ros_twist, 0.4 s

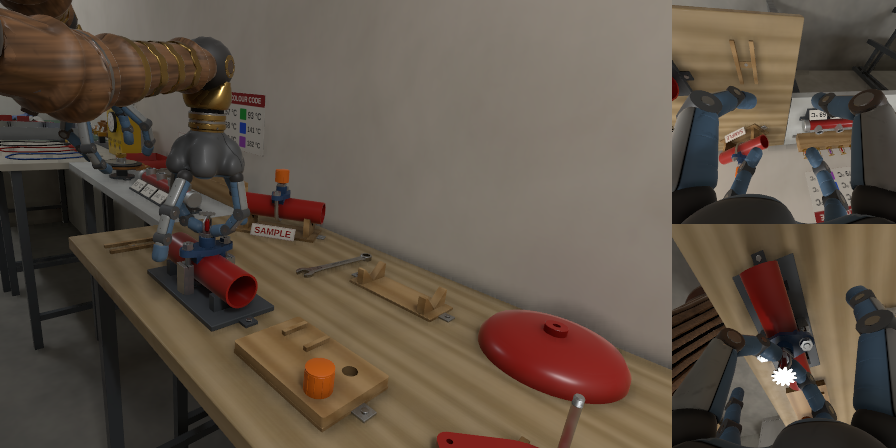R 531 46 995, 0 0 -100, 45 -89 0, 14, tips 0 -17 163, 116 0 177, 1 17 164, -116 0 177. L 499 406 1086, 39 15 -91, -70 69 -19, 110, tips 0 65 179, 64 0 179, 0 -65 179, -65 0 178. Base. Camera 199 -593 1238, 69 67 -29, 71 -69 9

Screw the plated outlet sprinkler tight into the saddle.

right_twist: {linear: {x: -0.001, y: 0.000, z: 0.000}, angular: {x: 0.00, y: 0.00, z: -0.48}}
right_gripper: {position: 0.000}
right_thumb: {thumb_x: 0.000, thumb_y: 0.000, thumb_z: 0.000}
right_index: {index_x: 0.000, index_y: 0.000, index_z: 0.000}
right_middle: {middle_x: -0.003, middle_y: -0.002, middle_z: 0.000}
right_ring: {ring_x: 0.000, ring_y: 0.000, ring_z: 0.000}
left_twist: {linear: {x: 0.000, y: 0.000, z: 0.000}, angular: {x: 0.00, y: 0.00, z: 0.00}}
left_gripper: {position: 0.110}
left_thumb: {thumb_x: 0.000, thumb_y: 0.000, thumb_z: 0.000}
left_index: {index_x: 0.000, index_y: 0.000, index_z: 0.000}
left_middle: {middle_x: 0.000, middle_y: 0.000, middle_z: 0.000}
left_ring: {ring_x: 0.000, ring_y: 0.000, ring_z: 0.000}
cmd_vel: {linear: {x: 0.000, y: 0.000}, angular: {z: 0.000}}
